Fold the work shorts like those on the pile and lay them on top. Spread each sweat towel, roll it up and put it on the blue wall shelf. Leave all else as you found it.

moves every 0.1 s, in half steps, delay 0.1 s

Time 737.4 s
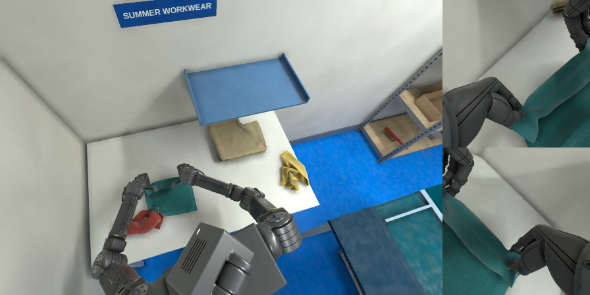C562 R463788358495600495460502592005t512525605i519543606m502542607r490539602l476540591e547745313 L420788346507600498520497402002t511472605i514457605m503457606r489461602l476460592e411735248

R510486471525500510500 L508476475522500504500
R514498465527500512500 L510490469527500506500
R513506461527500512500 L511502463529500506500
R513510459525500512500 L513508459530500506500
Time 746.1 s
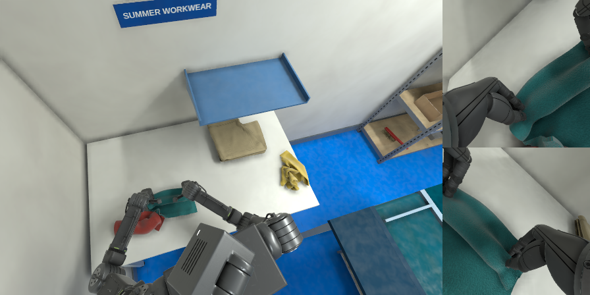C562 R469797336500598478469521593004t513525606i519542606m504542607r489538602l477540592e543754288 L426797327511597481523479405002t512474606i518460605m503457606r489461602l477460592e411738240

Rt501527491i498490496m500493496 L502500498t503473490i498509496m501507496
Rt502527490
hold
Rm502493496
R502494502i499489495 L502494500502500500500
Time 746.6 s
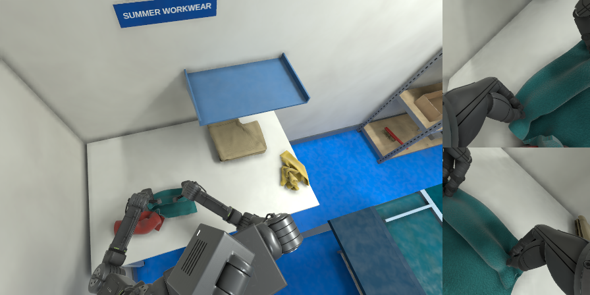C562 R469797336500598478469521593001t513528606i518542605m502541606r489538602l477540592e543754288 L426797327511597481523479405000t512471606i516460605m504456606r489462602l477460592e411738240

R500486504504498502500 L502488500504500500500
R499476508506496502500m500492496 L500478504506500502500
R497472512508496503500 L499472508508500501500
R495472520508496503500i496490496 L497470514508500501500i501511495
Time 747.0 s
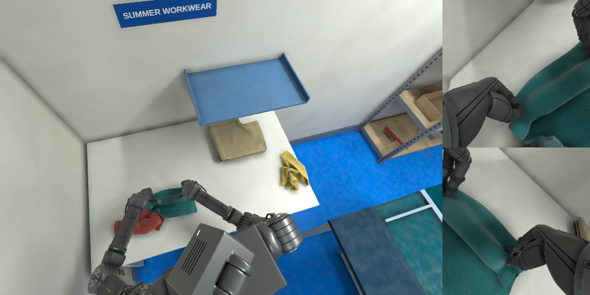C562 R469795337500598480468519593000t514529606i521542605m504542606r489538602l477540592e543754289 L426795327511598483523481405000t512471606i516459605m504456606r489462602l477460592e411737239

R494474527506496504500 L495474520506502502500
R492480531504494502500i496489495 L494480527506502502500
R492484533504496502500 L494484529504502502500
R492490529504496502500t502524491 L494488527504502502500
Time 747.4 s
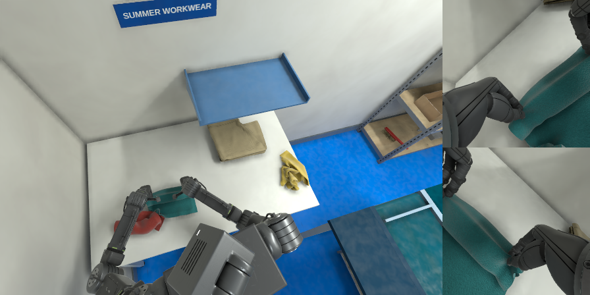C562 R467791342499599483465515592000t512530605i516543606m503542607r489538602l477540592e542753292 L425791331511599486522484404000t511470606i514459605m504457606r489462602l477460592e410736241

R496494522i501488495 L495494520
L499496512
hold
hold
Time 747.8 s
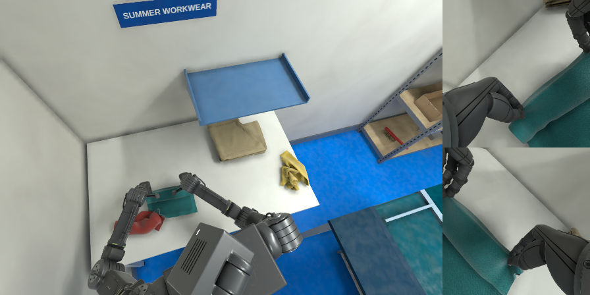C562 R466790346499599485464514592000t512531606i516544606m503543607r489538602l477540592e541753294 L424790335510599488521486403000t511470606i514459605m504457606r489462602l477460592e411736244

hold
R500496504504500502500 L500496502504500502500
R499492510506498504500 L499492508508500501500
R497488516512498505500 L497486514514500503500
R495484520517496507500 L495482518518502505500
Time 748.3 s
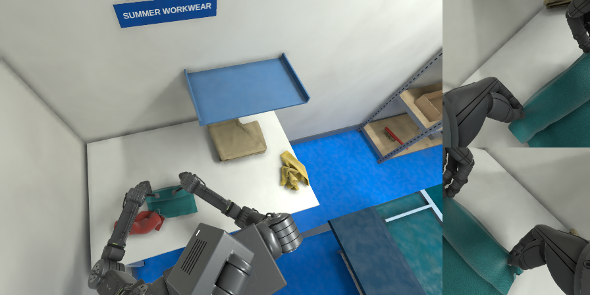C562 R466790347498599487463511592000t512531606i516544606m503543607r489538602l477540592e542752294 L424790336509599490521488403000t511470606i514459605m504456606r489462602l477460592e411736243

R496482522521496509500 L495480520525502506500
R495480520525496510500 L495482518529502506500
R499484514529496512500 L497486512530502506500e498504476
R501488508531498514500e534504500 L498490506533502508500
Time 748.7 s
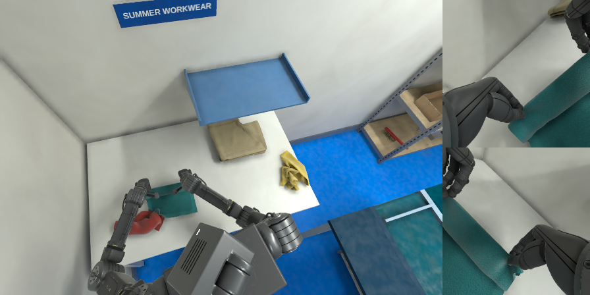C562 R464787351493600499461498592000t512531606i516544606m503543607r489538602l477540592e544753294 L423787339506600504521502402000t511470606i514459605m504456606r489462602l477460592e411737240

R502494502531498514500e541502507 L500492500533502508500
R504496500531500514500e543500513 L502496496533500508500
R504502496531500514500e541500509 L504500494532500506500
R505504490531500514500 L505504490532500506500
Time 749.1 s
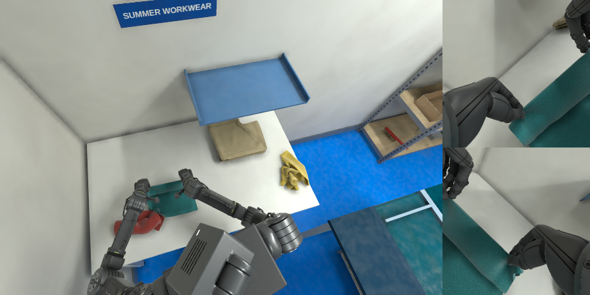C562 R464786352486598517461479590000t512532605i516544606m503543607r489538602l477540592e551753295 L422786340502598522519521404000t511470606i514459605m504456606r489462602l477460592e412739234

R507510479529498514500 L509510481532500506500
R510514473527498512500m501490495 L510516473530500506500
R512518469525500512500 L510520467527500506500
R512520467523500510500 L510520467525500506500
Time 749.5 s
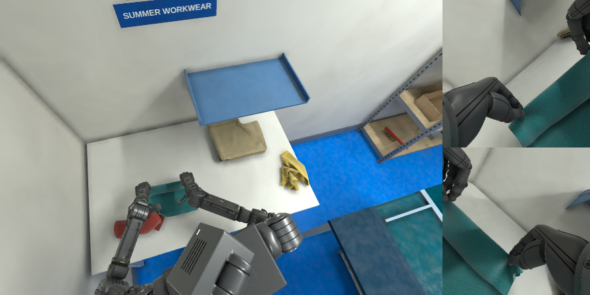C562 R465787350479592532463462585000t512532605i516544606m503543607r489538602l477540592e556755290 L423788338500592539518538409000t511470606i514458605m504456606r489462602l477460592e418744225

R512522467521500509500 L512520467520500505500
R510522467517500507500 L512522467518500505500
R510522467515500507500 L512522469516500503500t503476491
R510520469512500505500 L510522469512498503500
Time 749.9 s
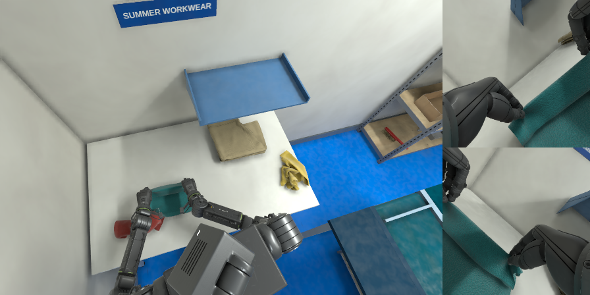C562 R466791345475587542465451580000t512532605i516545606m502543607r489538602l477540592e558756284 L425791333497587550517549415000t511470606i514458605m504456606r489462602l477460592e426749218

R510516473510500505500 L508518473510498503500
R509514479 L507514479
R505508488 L505508488504500502500
hold
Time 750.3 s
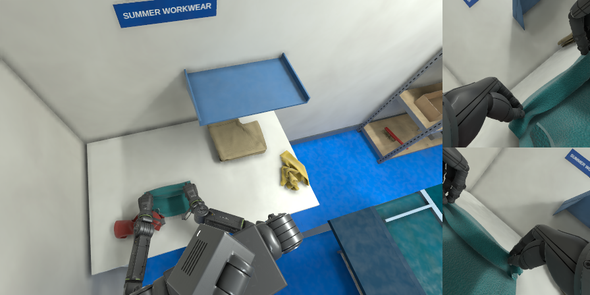C562 R468794341472584547467446577000t512532605i516545606m502543607r489538602l477540592e559756280 L426794329496584554517554418000t511469606i514458605m504456606r489462602l477460592e432751214

hold
hold
hold
R504502494492498497500t502519493i501488496m501492496r500502500l499502500 L504502494492500497500t503479492i502510496m500506497r500498500l500498500
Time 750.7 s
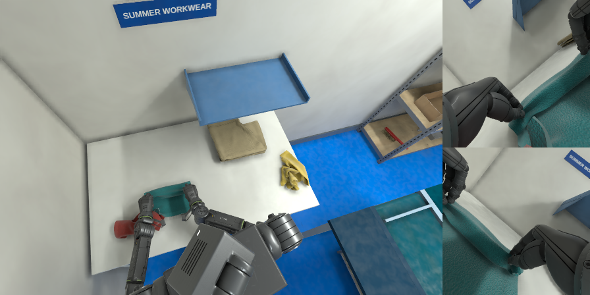C562 R468794341472584547467446577000t512532605i516545606m502543607r489538602l477540592e559756280 L426794329496584555517555418000t511469606i514458605m504456606r489462602l477460592e432751214

R505506490483498493500t501507497i502499499m501502498r499510501l498508501 L503504490482500495500t502491496i503501499m499497498r499490501l498492501
R507506489477500490500t501493499i502510500m501513500r498517500l499516501 L503506488476500496500t501506498i503488500m499490500r499483501l499485501
R505506490475500488500t500488499i500511499m501511498r499517500l500517500e499498514 L503504490471500494500t500511499i502483501m499487499r499483500l501485500
R505504490473500488500t500486499i500513498m501514498r501511499l501511499e497498518 L503504490471500494500t500514500i501484500m500488500r501489499l501488499
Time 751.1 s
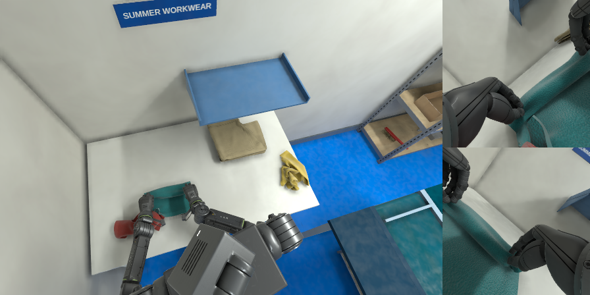C562 R468795339476590538464456582013t513527605i518552606m503553606r488553603l475554593e559756281 L426795327498589545518544412012t513472604i518449605m503447605r488447603l476447593e426748215

R503502490473500488500t500492500i500508499m500507499r502506500l501505499 L503502490470500494500i500492500m500494500r501494499l501493499
R503500490473500488500i500504500l501504499 L503502490471500494500t500503500l500496500
R503500492473500490500 L503500490471502494500
R504500494473500490500t500501500i500499500m500499500 L503500492471502494500e456472531
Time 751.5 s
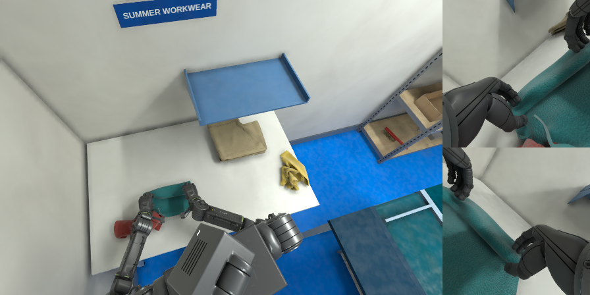C562 R469796337483596523462472588028t513519604i517560605m503560605r490559602l477560592e558756284 L427796325501596529520529406027t513481604i518441605m503441605r489441602l476440592e418744218

R502498496473500488500i500499500 L502500496470500494500
R500498498473500488500 L502498498470500494500
R500498498475500488500 L502498498472500496500
R502498500481500493500 L502498498480500497500
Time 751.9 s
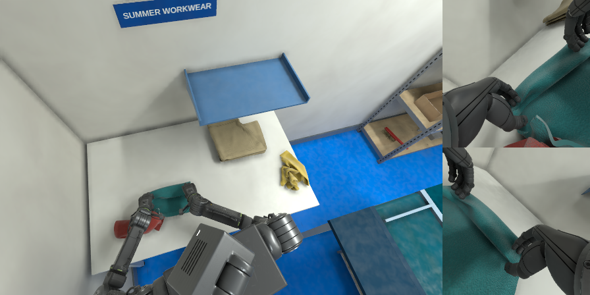C562 R469796336489599508460488591026t513520604i517559605m503559605r490559602l477561591e556755287 L427796324504599513520512403027t513480604i518441605m503441606r489441602l476439592e412740224

hold
hold
Lm500501499
hold
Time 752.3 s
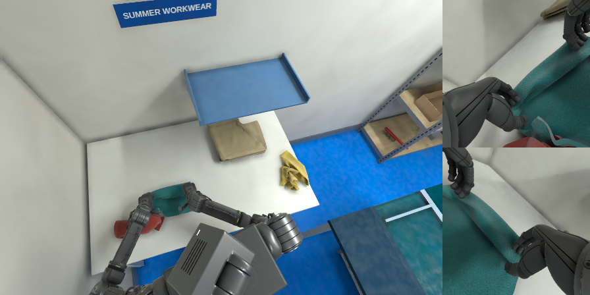C562 R469796336490599504460493591026t513520604i517559605m503559605r490559602l477561591e555755288 L427796324505600508520507402027t513480604i518441605m503441605r489441602l476439592e412740226

hold
Lm500501500
hold
L502500502
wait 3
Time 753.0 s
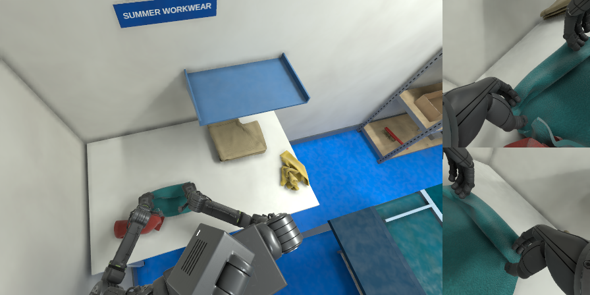C562 R469796336490599504460493591026t513520604i517559605m503559605r490559602l477561591e555755288 L427796324505600508520507402026t513480604i518442605m503441605r489441602l476439592e412740226

R502486498 L502488498
R502472498 L502474498
R500450498502496500500 L502456498502504500500
R494436496504492502500 L498442500502508500500
R477434494506486504500e491496521 L486436503504516502500
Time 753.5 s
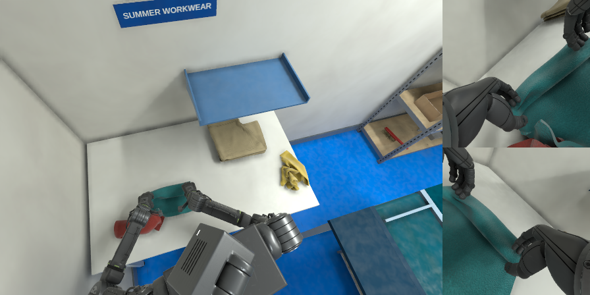C562 R469791336490599504459492591026t513520604i517559605m503559605r490559602l477561591e555755288 L427792324505599509519507402026t513480604i518441605m503442605r489441602l476439592e410738225

R461442489508482503500e481494521 L474438506504522504500m500499500
R457456485508484503500e475496518 L468450506504522504500
R461470487506488504500 L470464506504518502500
R475484490504492504500 L480480503
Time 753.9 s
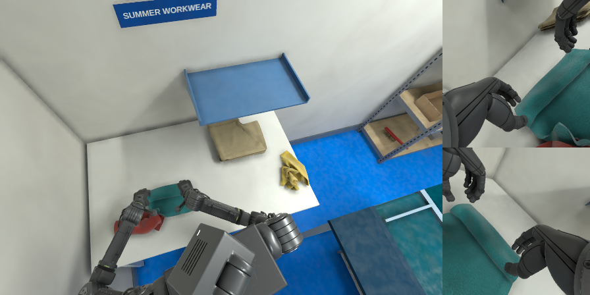C562 R463782334488599508452488587026t513520604i517559605m503559605r490559602l477561591e552754291 L423783325505599510508510401027t513480604i518441605m503441605r489441602l476439592e403732226

R488492495 L492488501502506500500
hold
R502498500
R502498500500500500500 L502498500
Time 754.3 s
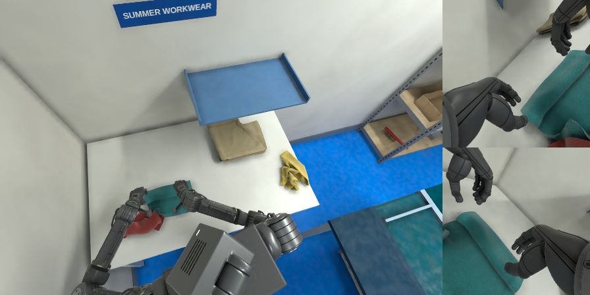C562 R460781334487599509450486585026t513520604i517559605m503559605r490559602l477561591e551754291 L421781326505599511504511401027t513480604i518441605m503441605r489441602l476439592e402730225

hold
B498498505
B491494518
B483487536
